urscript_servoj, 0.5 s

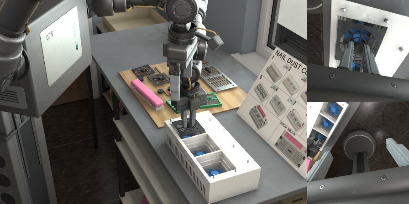R joints 148 -1 -146 97 -28 53 -173, 518 -99 434, 0 0 -100, 0 -100 0, 110. L joints 92 25 -111 108 -71 -4 122, 473 178 117, 0 0 -100, 77 64 0, 18. Torso joints 766. Base. Camera 752 -1014 988, -27 80 -54, 95 31 -1
servoj([2.5887, -0.0128, -2.5474, 1.6863, -0.4884, 0.9184, -3.0142]) # right
rq_move(0) # right
servoj([1.6028, 0.4332, -1.9304, 1.8889, -1.2309, -0.0771, 2.1264]) # left
rq_move(213) # left
set_torso([0.766])
set_base([0.000, 0.000, 0.0000])

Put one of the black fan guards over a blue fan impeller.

servoj([2.5896, -0.0128, -2.5479, 1.6849, -0.4887, 0.9205, -3.0152]) # right
servoj([1.5427, 0.4200, -1.9658, 1.8396, -1.1828, -0.1301, 2.0888]) # left
rq_move(255) # left
set_base([0.000, 0.000, 0.0001])
